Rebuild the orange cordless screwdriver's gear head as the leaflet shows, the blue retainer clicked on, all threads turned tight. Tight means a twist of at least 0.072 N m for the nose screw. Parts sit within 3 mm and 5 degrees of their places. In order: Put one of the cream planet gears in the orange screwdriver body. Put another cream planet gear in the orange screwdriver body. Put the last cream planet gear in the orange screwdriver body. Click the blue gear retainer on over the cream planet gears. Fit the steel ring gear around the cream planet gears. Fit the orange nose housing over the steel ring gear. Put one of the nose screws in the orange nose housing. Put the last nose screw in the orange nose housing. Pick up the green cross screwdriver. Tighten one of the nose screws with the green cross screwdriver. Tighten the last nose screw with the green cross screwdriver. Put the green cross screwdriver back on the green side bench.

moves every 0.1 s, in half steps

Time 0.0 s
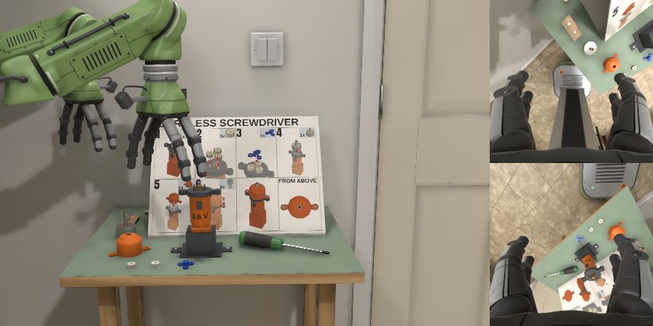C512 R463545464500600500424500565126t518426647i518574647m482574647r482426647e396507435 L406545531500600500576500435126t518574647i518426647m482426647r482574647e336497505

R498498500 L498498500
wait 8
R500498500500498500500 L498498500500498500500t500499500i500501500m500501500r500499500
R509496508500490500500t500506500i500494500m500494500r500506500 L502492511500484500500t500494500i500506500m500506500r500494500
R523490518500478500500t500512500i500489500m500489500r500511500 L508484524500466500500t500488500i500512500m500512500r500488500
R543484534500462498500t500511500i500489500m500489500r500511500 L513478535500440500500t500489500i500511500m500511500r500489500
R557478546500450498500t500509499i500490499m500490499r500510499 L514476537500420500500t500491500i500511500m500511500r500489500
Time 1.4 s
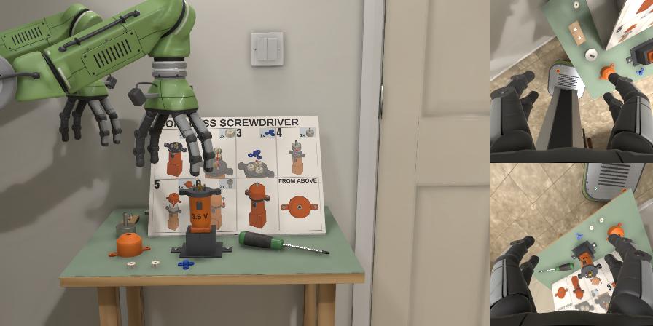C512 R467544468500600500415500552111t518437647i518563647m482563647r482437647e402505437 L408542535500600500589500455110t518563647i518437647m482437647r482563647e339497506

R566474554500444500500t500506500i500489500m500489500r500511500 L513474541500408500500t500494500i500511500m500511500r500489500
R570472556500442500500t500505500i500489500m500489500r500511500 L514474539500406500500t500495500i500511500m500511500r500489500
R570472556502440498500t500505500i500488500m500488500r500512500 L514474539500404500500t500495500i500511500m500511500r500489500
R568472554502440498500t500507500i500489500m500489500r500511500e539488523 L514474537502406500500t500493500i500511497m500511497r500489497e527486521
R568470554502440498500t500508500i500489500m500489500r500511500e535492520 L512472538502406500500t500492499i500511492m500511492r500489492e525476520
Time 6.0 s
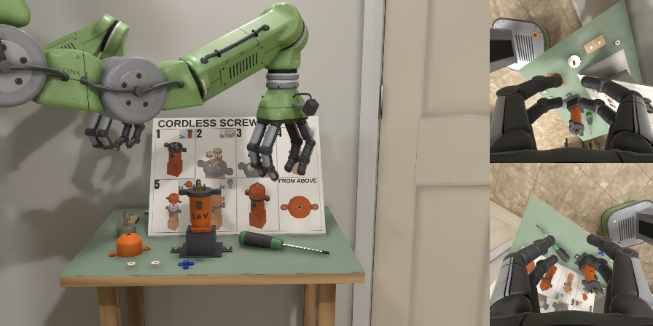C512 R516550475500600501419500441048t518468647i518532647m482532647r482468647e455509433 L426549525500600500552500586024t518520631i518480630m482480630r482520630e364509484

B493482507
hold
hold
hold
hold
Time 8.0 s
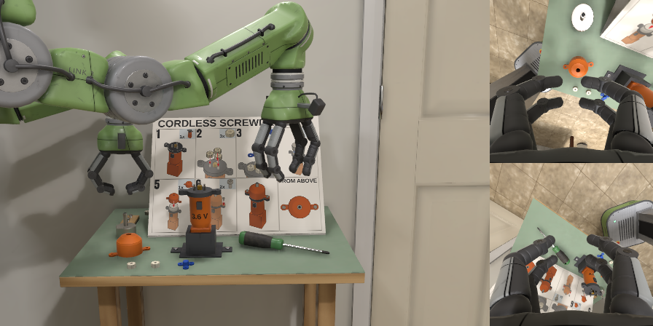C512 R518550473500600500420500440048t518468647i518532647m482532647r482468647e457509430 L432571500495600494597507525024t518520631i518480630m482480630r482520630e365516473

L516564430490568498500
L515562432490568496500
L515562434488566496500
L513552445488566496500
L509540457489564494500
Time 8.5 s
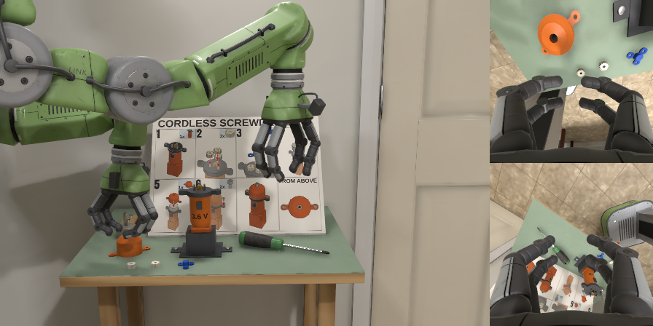C512 R518550473500600500420500440048t518468647i518532647m482532647r482468647e457509430 L436586484491599489595506470024t518520631i518480630m482480630r482520630e368520469

L505526472491550494500
L501514482493534495500
L500506490496518497500
hold
L498500500
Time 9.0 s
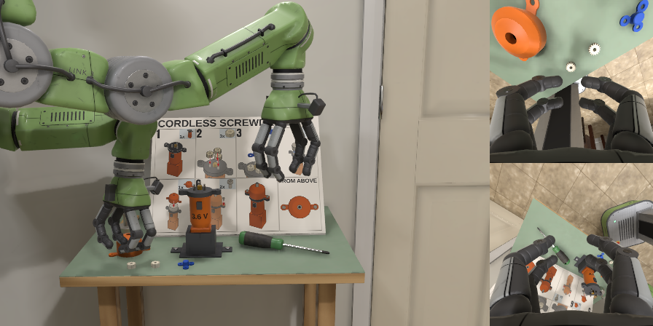C512 R518550473500600500420500440048t518468647i518532647m482532647r482468647e457509430 L437591478490599487580500440024t518520631i518480630m482480630r482520630e369521469

hold
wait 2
L498512500
L496526501
L496532501
L498530502
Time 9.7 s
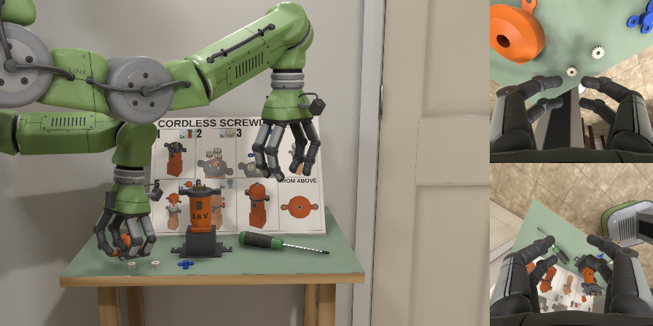C512 R518550473500600500420500440048t518468647i518532647m482532647r482468647e457509430 L437596479489599487580500440024t518520631i518480630m482480630r482520630e369522469

L498530500
L496530499t500496499i500503500m500503500r500497500
L496522499t500493499i500505500m500505500r500495500
L498514500t500494500
Li500505500m500505500r500495500
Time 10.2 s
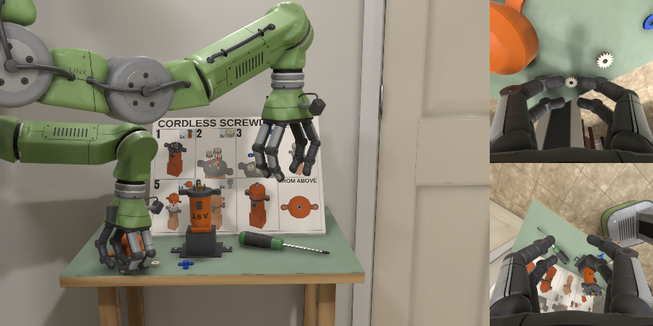C512 R518550473500600500420500440048t518468647i518532647m482532647r482468647e457509430 L437602479490599487580500440014t518514630i518484630m482484630r482516630e370524469

Lt500498501i500504501m500505500r500495500
Lt500503500i500499500m500505500r500495500
Li500498500m500505500r500495500
Lm500505500r500495500
Lt500502501m500505500r500495500
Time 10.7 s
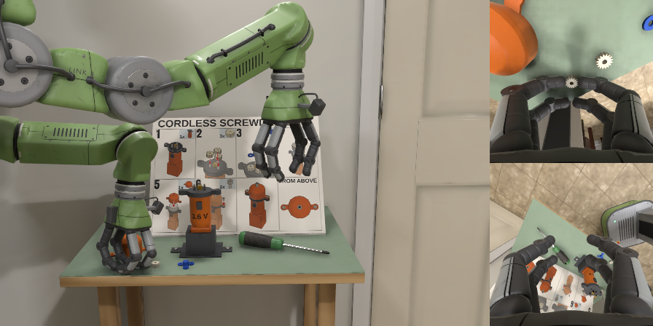C512 R518550473500600500420500440048t518468647i518532647m482532647r482468647e457509430 L437602479490599487580500440015t518515629i518485629m482491630r482509631e370524469

Lm500505500r500495500
Lt500498500i500502500m500502498r500498498
Lt500496499i500506498m500505496r500495496
Lt500494498i500508497m500508494r500492494
Lt500495499m500507496r500493496
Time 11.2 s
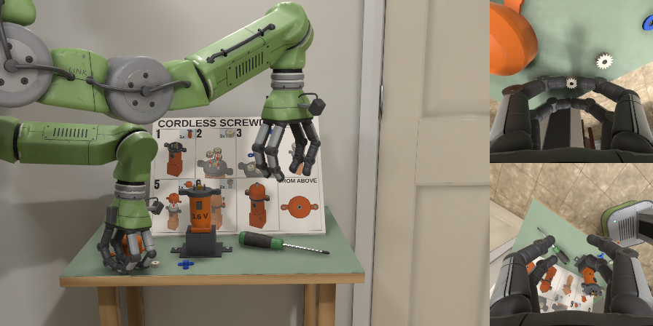C512 R518550473500600500420500440048t518468647i518532647m482532647r482468647e457509430 L437602479490599487580500440011t518513629i518487629m482494629r482506629e370524469

L496500499t500495499i500507498
L496498499
L496490499i500508497m500508496r500492496
L496476499
L499450504t500497499i500505498m500505498r500495498
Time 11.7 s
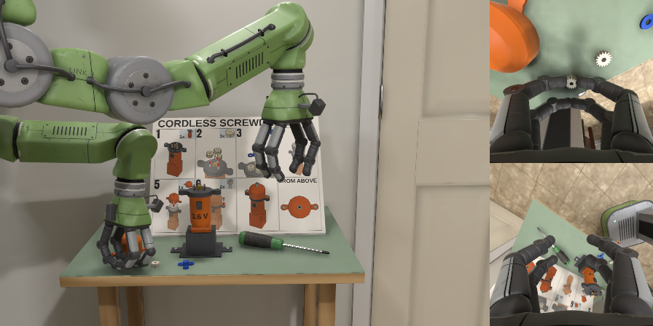C512 R518550473500600500420500440048t518468647i518532647m482532647r482468647e457509430 L437600479490599487580500440010t518513630i518487630m482494630r482506630e370524469

L503432509t500498500i500503499m500503499r500497499
L515418519500504500500t500498499
L530416527500506500500t500497498i500504498m500505498r500495498
L547418536500506500500t500496498i500505497m500505497r500495497
L558426540500506500500t500497498
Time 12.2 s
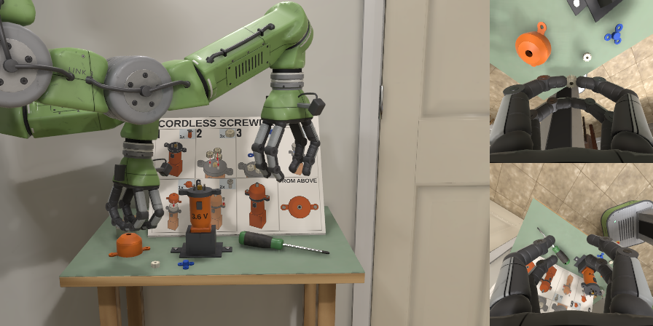C512 R518549473500600500420500440048t518468647i518532647m482532647r482468647e457509430 L441583483490599487578500438011t518513630i518486630m482494630r482506630e375516471

L564432543500506500500t500498499i500503498m500503498r500497498
L566436541500508500500
L564436543500506500500i500503499
L562438541500506500500
L551448533500506500500
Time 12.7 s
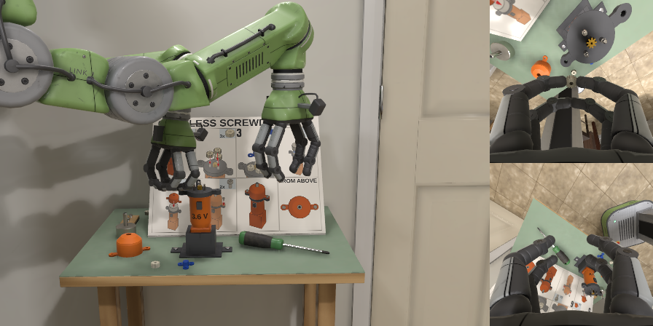C512 R518550473500600500420500440048t518468647i518532647m482532647r482468647e457509430 L460564495488598487574500433011t518513630i518486630m482494630r482506630e394502479

L538460525500506498500i500504498m500504498r500496498
L522474516500504498500
L512482510500504498500m500503498
L505490505
L502496502
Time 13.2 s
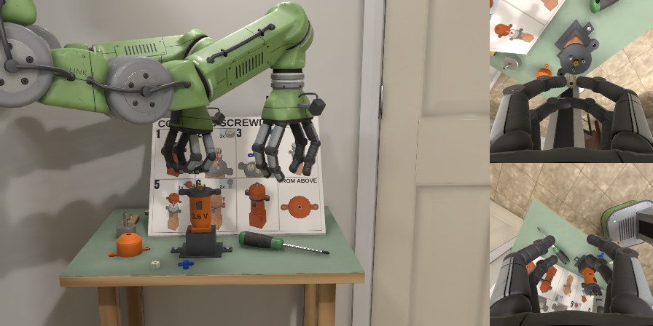C512 R518550473500600500420500440048t518468647i518532647m482532647r482468647e457509430 L467558500488599487571500430011t518513630i518486630m482494630r482506630e401494482

L498498502
hold
hold
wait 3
L496496497
hold
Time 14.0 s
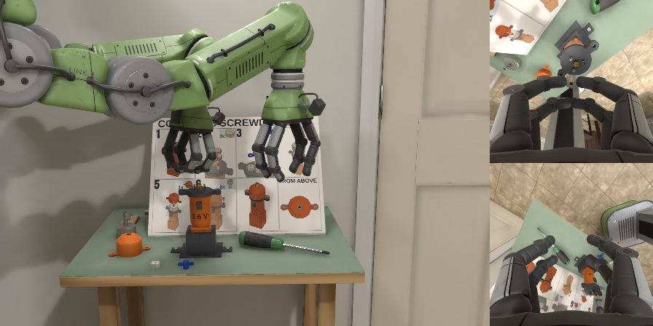C512 R518550473500600500420500440048t518468647i518532647m482532647r482468647e457509430 L467558500489599487571499430011t518513630i518486630m482494630r482506630e401494482

hold
hold
L498508498
L499518496
L499522494
L499520494
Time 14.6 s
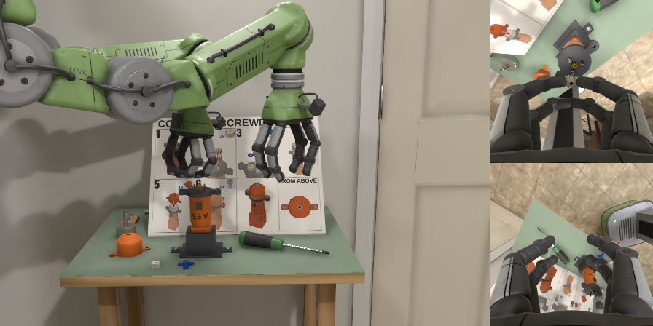C512 R518550473500600500420500440048t518468647i518532647m482532647r482468647e457509430 L468561499488599487571500430011t518513630i518486630m482494630r482506630e401496482

L498522498
L496524497
L496520499
L496514499
L496508499
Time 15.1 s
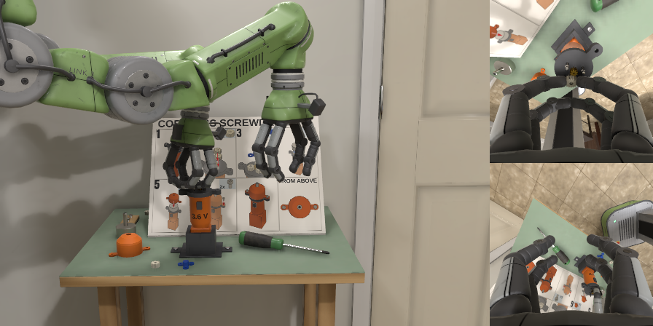C512 R518550473500600500420500440048t518468647i518532647m482532647r482468647e457509430 L468566499488599488571500430011t518513630i518486630m482494630r482506630e402498482

L496506499
hold
hold
hold
R506498487500502500500t500505500i500495500m500495500r500505500 Lt500499499i500502499m500502499r500498499
